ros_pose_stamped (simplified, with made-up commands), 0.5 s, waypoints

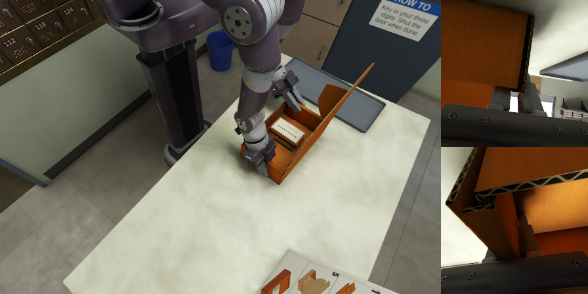R 472 -123 824, 42 1 -91, -2 100 0, 17. L 414 130 870, 82 1 -57, -1 100 0, 16. Base. Camera 591 -453 1519, -36 36 -86, 73 69 -1
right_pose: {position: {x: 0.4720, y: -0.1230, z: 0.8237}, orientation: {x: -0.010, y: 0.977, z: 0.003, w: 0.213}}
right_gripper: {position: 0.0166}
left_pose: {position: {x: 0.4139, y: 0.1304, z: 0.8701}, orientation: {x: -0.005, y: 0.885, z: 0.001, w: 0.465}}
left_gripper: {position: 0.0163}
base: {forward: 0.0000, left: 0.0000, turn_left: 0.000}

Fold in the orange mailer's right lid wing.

right_pose: {position: {x: 0.4729, y: -0.1233, z: 0.8280}, orientation: {x: -0.012, y: 0.975, z: 0.002, w: 0.222}}
right_gripper: {position: 0.0336}
left_pose: {position: {x: 0.4147, y: 0.1306, z: 0.8693}, orientation: {x: -0.005, y: 0.885, z: 0.001, w: 0.465}}
left_gripper: {position: 0.0091}
base: {forward: 0.0001, left: 0.0000, turn_left: 0.000}
